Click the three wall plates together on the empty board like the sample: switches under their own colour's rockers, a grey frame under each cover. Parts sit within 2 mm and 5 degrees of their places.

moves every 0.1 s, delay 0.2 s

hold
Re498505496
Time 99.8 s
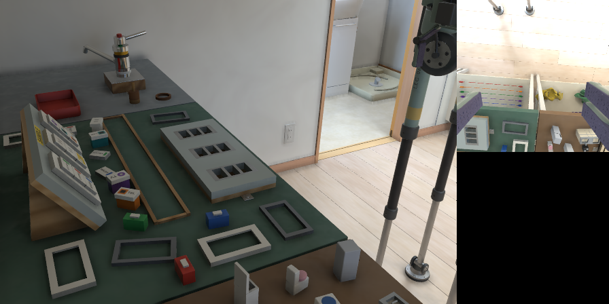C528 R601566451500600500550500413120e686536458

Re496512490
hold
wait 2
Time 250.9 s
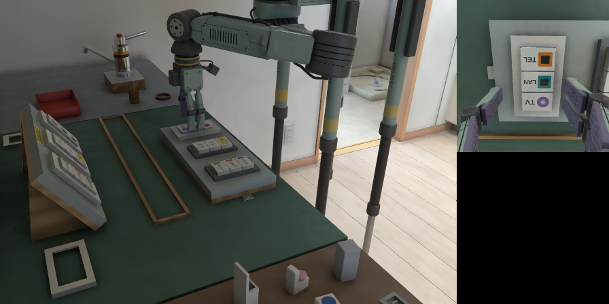C528 R471617521500600500542500409079e552563479

R438497501e438493500
R434499501e437493505
R434500501499500501503e439497509
R434501502e441500513
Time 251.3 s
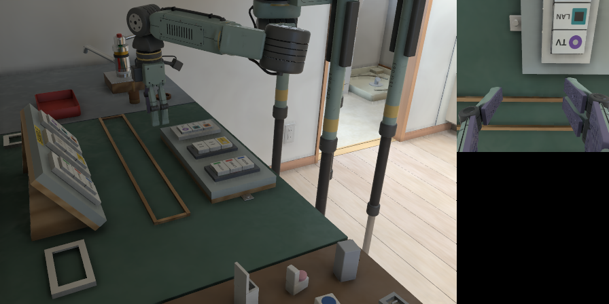C528 R445615522501600501542500409079e527560478

R433501502e442501517
R432501501e444502521
R433502501e446503525
R434505501e446505530
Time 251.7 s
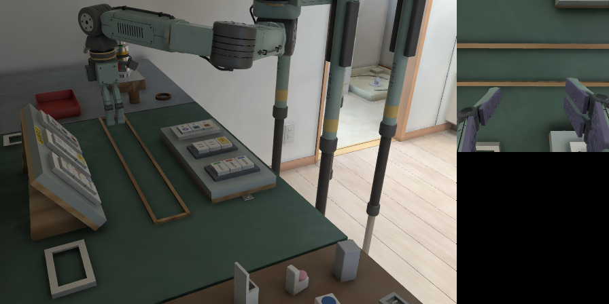C528 R416615523501600500542500409082e501559483

R434507501e447505535
R434509500e447506541
R436509500
R445508500
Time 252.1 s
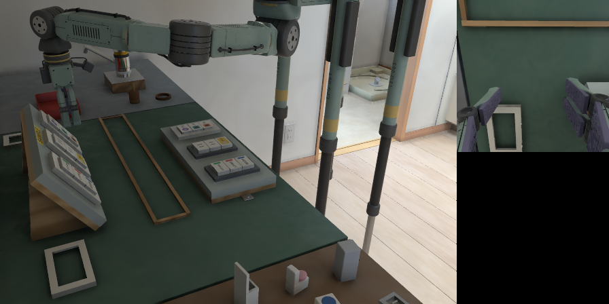C528 R387617524501600501542500409082e476561497

R455508500
R464506500
R474505500
R484504499
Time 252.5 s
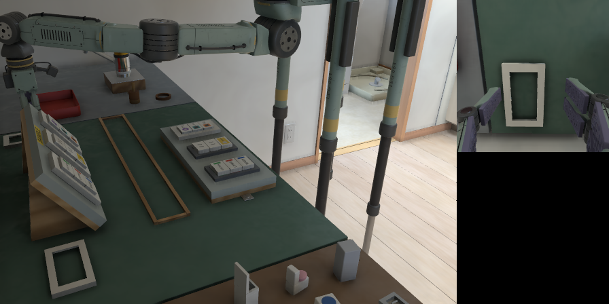C528 R365620524501600501542500409082e456565519

R493502498
hold
R499500499
hold
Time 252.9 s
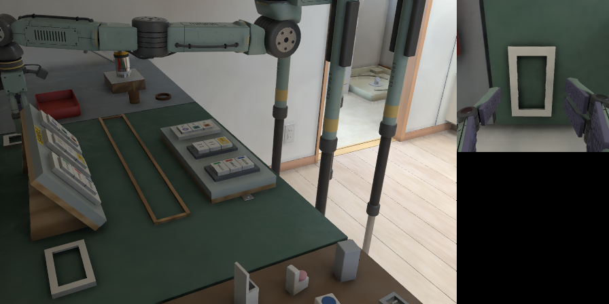C528 R359621524500600500542500409082e449567533

hold
R499504501
R498509501
R499517501
R500521500
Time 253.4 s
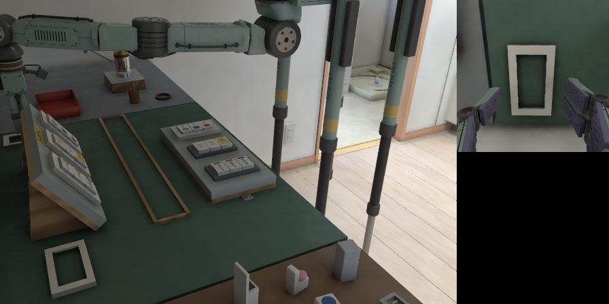C528 R359622524500600500542500409082e448567533

R500518500
R500511501500500500475
R500506500
R500503499
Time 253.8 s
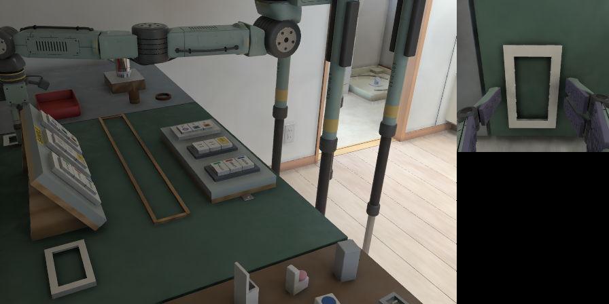C528 R358630524500600500542500409082e448571533

hold
hold
hold
hold
